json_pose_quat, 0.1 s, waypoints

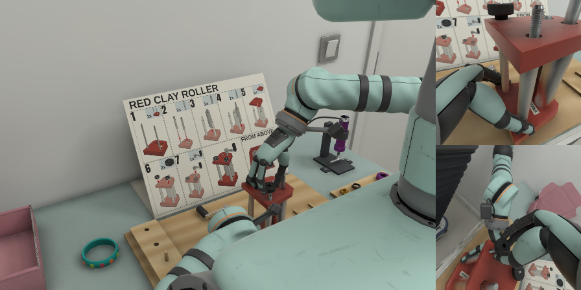R 400 -169 180, -1 0 -100, 1 100 0, 19, tips 13 22 104, 18 55 105, 3 53 105. L 435 -175 36, -2 -68 -74, -100 0 2, 76, tips 15 5 104, 19 -82 107, 5 -85 107. Base. Camera -91 240 614, 76 -45 -48, -51 -86 0
{"right": {"position": [0.400, -0.169, 0.180], "rotation": [0.003, -0.006, -1.000, 0.001], "gripper": 0.019, "thumb": [0.013, 0.022, 0.104], "index": [0.018, 0.055, 0.105], "middle": [0.003, 0.053, 0.105]}, "left": {"position": [0.435, -0.175, 0.036], "rotation": [0.264, 0.662, -0.655, 0.250], "gripper": 0.076, "thumb": [0.015, 0.005, 0.104], "index": [0.019, -0.082, 0.107], "middle": [0.005, -0.085, 0.107]}, "base": [0.000, 0.000, 0.000]}

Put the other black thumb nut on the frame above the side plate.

{"right": {"position": [0.400, -0.170, 0.179], "rotation": [0.002, -0.013, -1.000, -0.002], "gripper": 0.005, "thumb": [0.014, 0.035, 0.101], "index": [0.018, 0.046, 0.103], "middle": [0.004, 0.049, 0.103]}, "left": {"position": [0.435, -0.175, 0.033], "rotation": [0.253, 0.663, -0.657, 0.253], "gripper": 0.062, "thumb": [0.007, -0.040, 0.099], "index": [0.018, -0.063, 0.109], "middle": [0.005, -0.068, 0.106]}}
